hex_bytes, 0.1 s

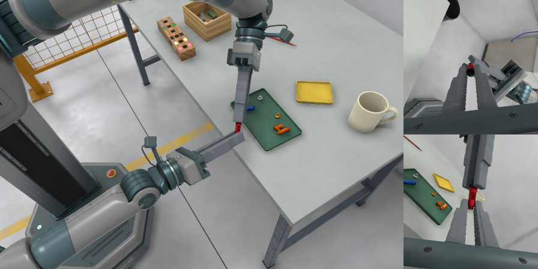R 33 619 417, 84 9 54, 47 -63 -62, 12. L 43 588 454, -17 64 -75, -24 -76 -60, 15. Camera 771, -7 82 57, 100 8 0

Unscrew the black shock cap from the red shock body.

800800800800800800FFA8007FF8007F0803708FFF
